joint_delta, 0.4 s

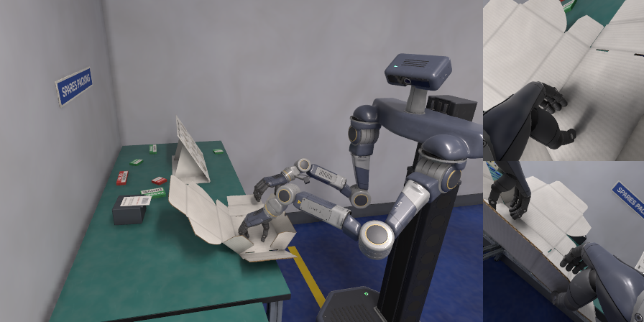R joints 88 -2 -70 113 32 -57 -35, 503 -227 856, 45 9 -89, 87 18 46, 47, tips 15 16 124, 21 78 125, 4 78 125, -12 79 122, -27 81 109. L joints 16 60 -70 71 41 -62 23, 603 5 838, 0 0 -100, -89 45 0, 45, tips 15 -17 125, 21 -77 126, 4 -77 125, -13 -77 121, -28 -79 109. Torso joints 532. Base. Camera 863 977 1552, -19 -91 -38, -98 20 1

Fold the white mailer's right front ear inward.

R238769552406443548831501t500500500i500500500m500500500r500500500l500501500 L500491494492492511501485t502494500i500499501m500500500r500500500l500499500 B500500500
